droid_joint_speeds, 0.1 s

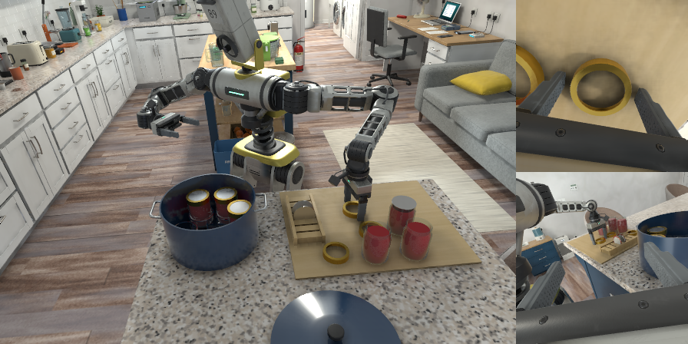R joints 23 67 -33 126 -27 52 -83, 298 -91 1129, -14 99 0, 99 14 1, 104. L joints 95 130 -108 122 -100 80 134, 155 513 936, 0 0 -100, -64 -77 0, 91. Torso joints 466. Base. Camera 1036 888 1664, -64 -56 -53, -63 78 -7

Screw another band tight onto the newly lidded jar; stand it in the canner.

[0.00, 0.00, 0.00, 0.00, 0.00, 0.00, 0.00, 0.06, 0.00, 0.00, 0.00, 0.00, 0.00, 0.00, 0.00, 0.54, 0.000, 0.000, 0.000, 0.00]
